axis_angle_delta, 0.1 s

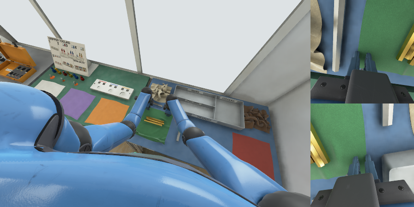R 532 40 13, 0 0 -100, 100 -3 0, 16. L 541 219 13, 1 0 -100, -100 2 -1, 16. Base. Camera 93 19 896, 49 15 -86, 29 -96 0

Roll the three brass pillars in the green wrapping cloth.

right position: 0.0 0.0 -0.3; rotation: -0.23 0.97 0.01 0.3
left position: 0.1 0.0 -0.3; rotation: 0.10 0.98 0.14 0.1
base: 0.0 0.0 0.0
